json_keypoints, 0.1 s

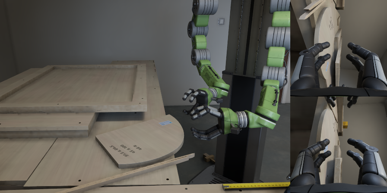R 488 -12 960, 99 -8 -9, 9 -1 100, 45, tips 18 -30 147, 18 31 146, -18 31 146, -18 -30 146. L 635 114 963, 66 -75 -10, 7 -7 100, 45, tips 18 30 146, 18 -31 147, -18 -31 147, -18 30 147. Camera 1357 557 1341, -69 -66 -31, -69 73 -2
{"right": {"points": [368.4, -2.5, 971.5, 484.5, -11.9, 928.0, 490.5, -12.3, 992.7], "thumb": [18.4, -30.4, 146.8], "index": [18.4, 30.6, 146.3], "middle": [-18.4, 30.6, 146.3], "ring": [-18.4, -29.8, 146.3]}, "left": {"points": [555.7, 203.2, 974.0, 636.8, 111.4, 994.9, 632.5, 115.9, 930.3], "thumb": [18.4, 30.4, 146.5], "index": [18.4, -30.5, 146.9], "middle": [-18.4, -30.6, 146.9], "ring": [-18.4, 30.2, 146.7]}}

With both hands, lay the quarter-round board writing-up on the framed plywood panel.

{"right": {"points": [368.7, -1.7, 948.8, 484.8, -11.0, 905.3, 490.8, -11.4, 970.1], "thumb": [18.4, -30.6, 146.8], "index": [18.4, 31.2, 146.7], "middle": [-18.4, 31.2, 146.7], "ring": [-18.4, -29.6, 146.7]}, "left": {"points": [555.5, 203.2, 951.1, 636.6, 111.3, 972.1, 632.3, 115.9, 907.2], "thumb": [18.4, 30.1, 146.9], "index": [18.4, -30.9, 146.9], "middle": [-18.4, -30.9, 146.9], "ring": [-18.4, 29.5, 146.5]}}
